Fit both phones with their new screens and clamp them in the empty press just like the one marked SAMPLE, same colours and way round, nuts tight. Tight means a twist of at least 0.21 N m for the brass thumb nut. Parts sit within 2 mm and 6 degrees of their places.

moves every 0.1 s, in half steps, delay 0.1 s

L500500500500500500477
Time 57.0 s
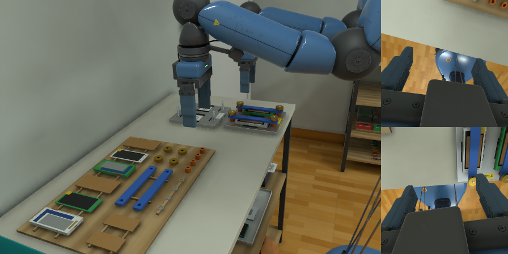C526 R541598516500600500534500594094e619552503 L498581423500600500534500594094e572546406

R504498500 L499498496501498502500
R511496500 L496494489500494506500
R535494501500504500500 L491492471500484506500
R566490503500506500500 L483494448501470502500
R593488506500508500500 L477496434501462497500
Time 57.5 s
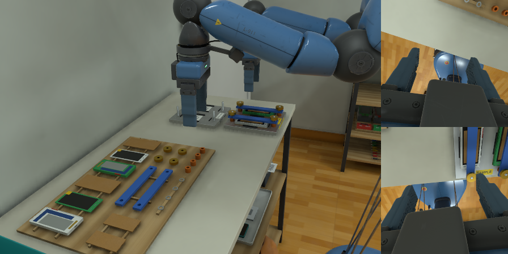C526 R546597517500600500535500594094e622553502 L496580418497600500525500597071e572546404

R617490507500512500500 L476498430500460496500
R629494508500512500500 L482500445500468496500
R633498509500512500500 L490500470499480498500
R633502509499512498500 L497498486
R633502509499512498500 L501498497500498500500
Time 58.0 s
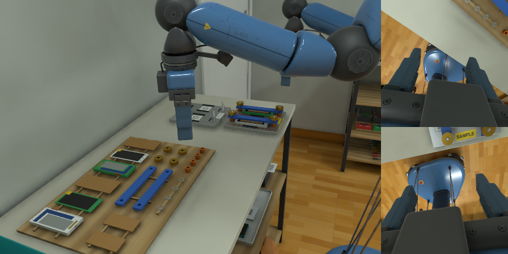C526 R579595518499600500545501589094e650559498 L491580404500600500497500600071e567543399

R631500510501512497500
R631500510501512497500 L500500500
R619502506500512500500
R599502505500510500500
R569500505501506497500
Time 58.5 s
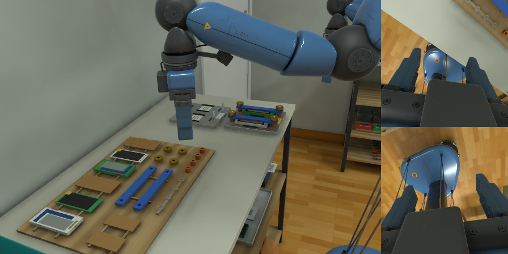C526 R613595520499600499555501584094e679556483 L491580404500600500496500600071e567543399

R538500504501504497500
R514502503
hold
hold
hold
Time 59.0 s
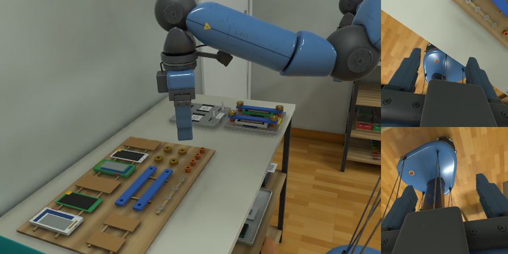C526 R620596521500600500557500582094e685552476 L491580404500600500497500600071e567543399

R502500499
hold
hold
R502500499
hold
hold
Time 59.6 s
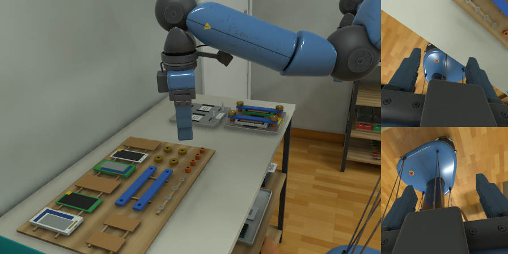C526 R621596521500600500557500582094e685552475 L491580404500600500497500600071e567543399

hold
B502500497
B507500490
B513500480
B519499470
B525498461
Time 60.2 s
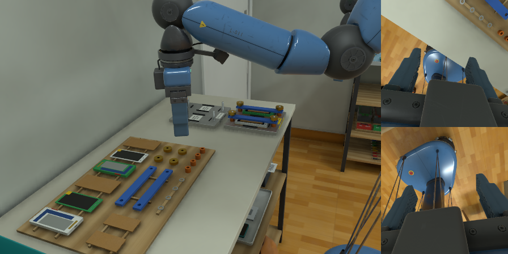C526 R621595522500600500559500581094e683552475 L488579410500600501500499600071e563543402

B530498454
B533498449
R499500503 B534498446
B535497445
B534497446
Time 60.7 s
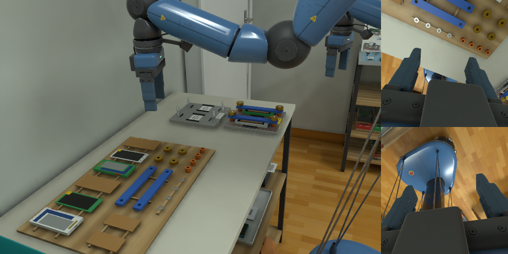C526 R621596535500600500573500569094e675552477 L470580448500600500517500598071e544543427

B532498448
B529498453
B526498459
B521499467
B515500476
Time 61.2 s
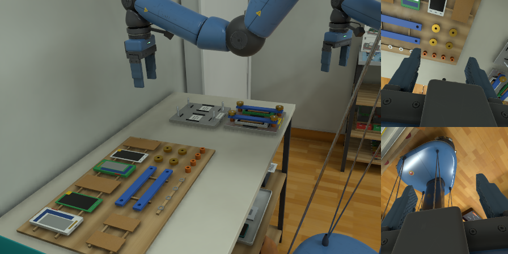C526 R625596548500600500584500554094e666552481 L459580491501600500536500593071e528543456

B508500487
hold
hold
hold
hold
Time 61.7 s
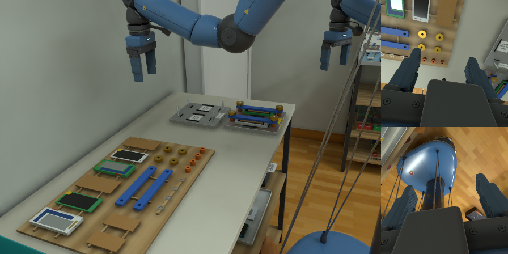C526 R626596550500600500587500550094e664552482 L458580501501600500540500592071e525543463

hold
hold
R499502503 L499502503
R500506500e500508500 L500506500e500508500
R501516497e500518500 L501516497e500518500
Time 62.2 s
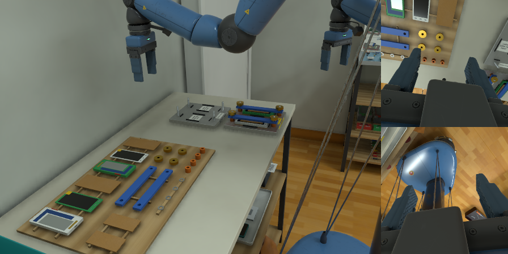C526 R626596551500600500587500550094e664552482 L458580502501600500540500592071e525543463

R501526497e500528500 L501526497e500530500
R502536499e500536500 L502536499e500536500
R500544500e501540497 L500544500e502542499
R500552500e501540497 L498552501e502544499
R500550500e502540499 L500550500e502542499
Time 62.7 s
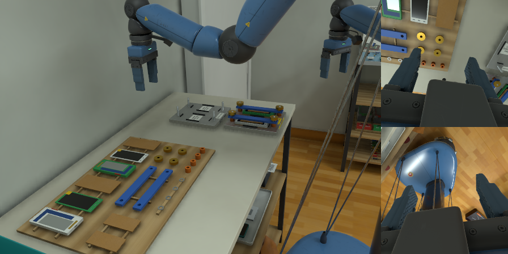C526 R626604550500600500587500550094e664560482 L459589501500600500540500592071e525551463

R500540500e500540500 L500538500e500540500
R500536500e500540500 L500534500e500540500
R500538500e500540500 L500538500e500540500
R500540500e500540500 L502542499e502540499
R500538500e500540500 L500540500e500540500
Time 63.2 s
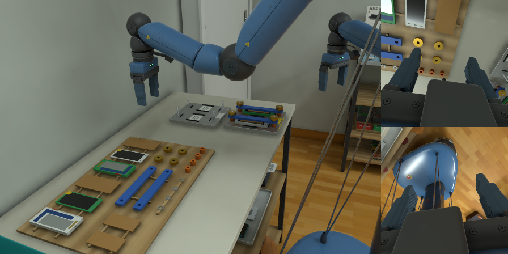C526 R626617550500600500587500550094e664571481 L458601501500600500540500592071e525563463

R500540500e500540500 L500540500e500540500
R500538500e500540500 L500538500e500540500
R500540500e500540500 L500538500e500540500
R500538500e500540500 L500536500e500540500
R500538500e500540500 L500538500e500540500
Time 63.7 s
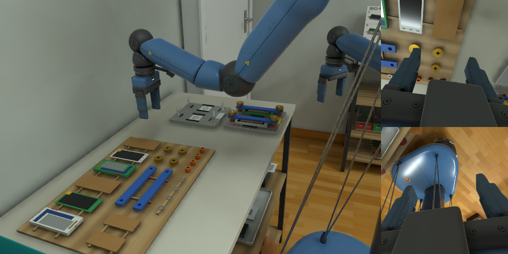C526 R626628550500600500587500550094e664582481 L458612501500600500540500592071e525574463

R500538500e500540500 L500540500e500540500
R500538500e500540500 L500540500e500540500
R500540500e500540500 L500540500e500540500
R500540500e500540500 L500540500e500540500
R500538500e500540500 L500538500e500540500
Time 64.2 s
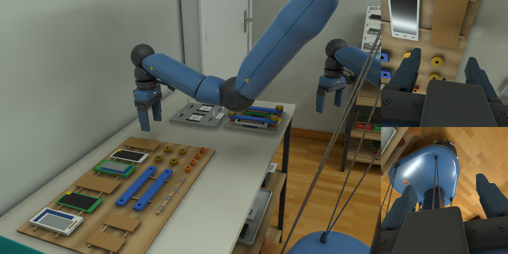C526 R626639550500600500587500550094e664594482 L458623501500600500540500592071e525585463

R500538500e500540500 L502538499e500540500
R500538500e500540500 L500536500e500540500
R502534499e498542501 L500532500e498540501
R500524500e498538501 L500524500e498536501
R500512500e499522503 L500514500e498520501
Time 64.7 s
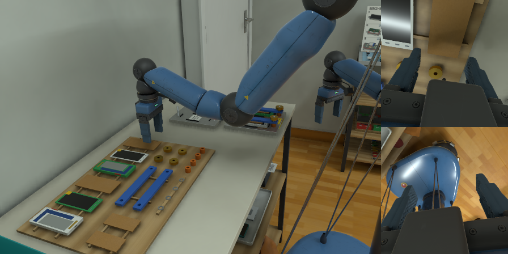C526 R626649550500600500587500550094e664605482 L458634501500600500540500592071e525596463

hold
hold
L502500499
hold
R500502500
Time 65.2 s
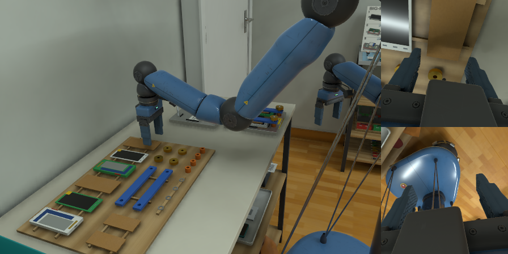C526 R626651550500600500587500550094e664608482 L458635501500600500540500592071e525599463

L500504500
L497508499
L497514499
L497526499
L498532501
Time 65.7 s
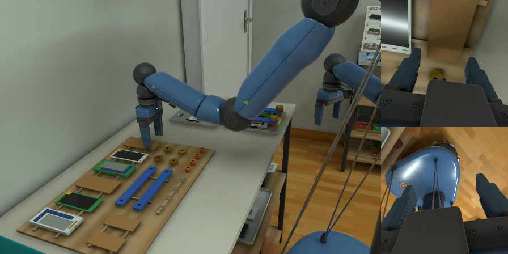C526 R626651550500600500587500550094e664608482 L458637501500600500540500592071e525599463

L498524501
L500514500
hold
hold
L500502500500500500483
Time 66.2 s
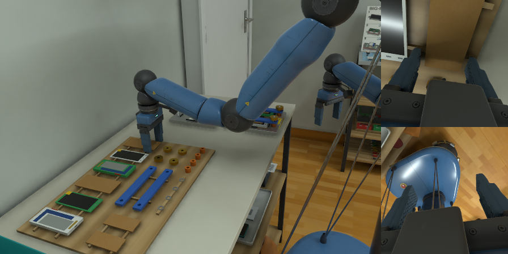C526 R626651550500600500587500550094e664608482 L458642501500600500540500592071e526599462

hold
hold
hold
hold
hold
L501484502500500500496
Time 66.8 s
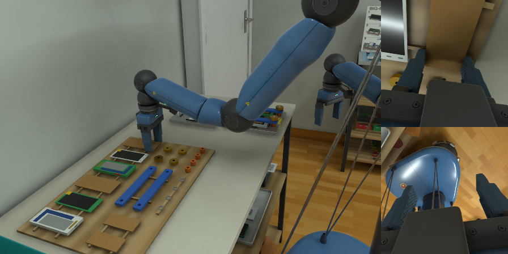C526 R626651550500600500587500550094e664608482 L458642501500600500540500592058e526599462

L504462505501500502500
L514436518507500512500
L529422536515500520500
L551444563513500516500
L571474586507502508500
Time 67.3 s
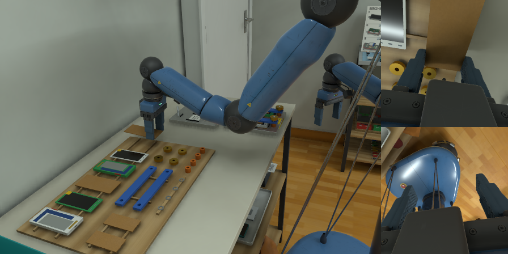C526 R626651550500600500587500550094e664608482 L461630505492599506540498592058e529601463

L582494601504502500500
L585500608503502497500
L586500612501502493500
L588500611499502492500
L589500609496502491500
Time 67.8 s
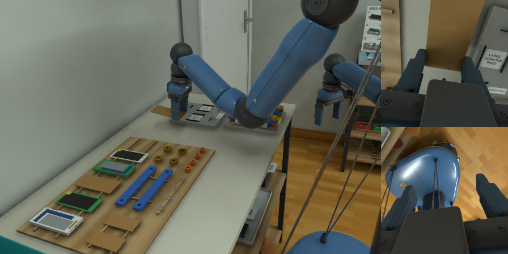C526 R626651550500600500587500550094e664608482 L483627532491599509541495591058e538601473

L587500609494502490500
L585498610489502489500
L583498604487502490500
L573504591
L560514573499502498500
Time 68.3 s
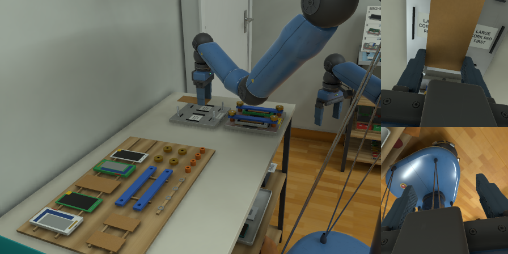C526 R626651550500600500587500550094e664608482 L507627562500600500543500590058e542590493

L538536545
L517552521
L505548507
L500532500
L497516499
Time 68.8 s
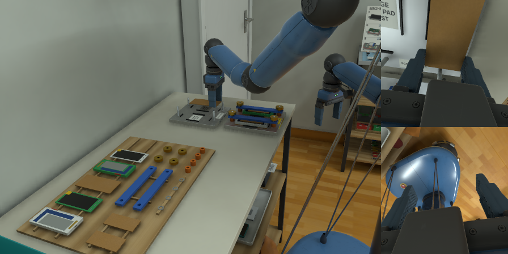C526 R626651550500600500587500550094e664608482 L517636573500600500543500590058e546585500

L499504498
L500498500
hold
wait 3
L499504498
L501510497
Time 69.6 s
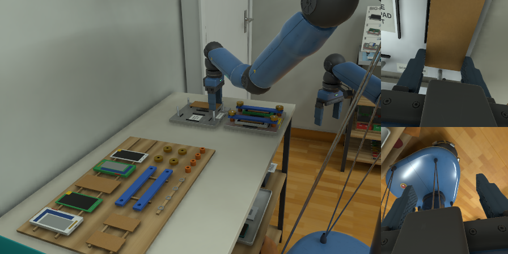C526 R626651550500600500587500550094e664608482 L516638573500600500543500590058e546586499

L501514497
L500512500
L500508500
L500504500
L500504500
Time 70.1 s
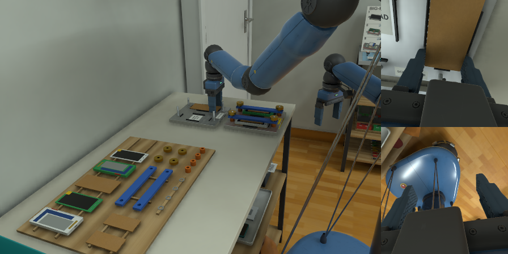C526 R626651550500600500587500550094e664608482 L516641573500600500543500590058e546586499

hold
hold
L500498500500500500510
hold
hold
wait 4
